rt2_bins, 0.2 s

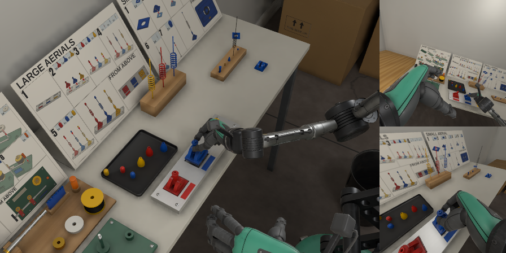R 571 -126 79, 62 10 -78, 19 -98 2, 2, tips 15 34 124, 16 57 126, 6 45 63, -10 43 56, -22 42 51. L 408 246 371, 21 -80 -57, -98 -14 -17, 96, tips 15 12 123, 21 -106 124, 4 -106 125, -13 -107 122, -28 -104 102. Base. Camera 423 661 1081, 13 -64 -76, -98 -20 0

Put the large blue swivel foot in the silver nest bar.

0 128 128 127 126 130 131 255 128 128 128 128 128 128 128 128 128 128 128 128 128 128 128 128 128 128 128 128 128 0 128 128 128 128 128 128 128 128 128 128 128 128 128 128 128 128 128 128
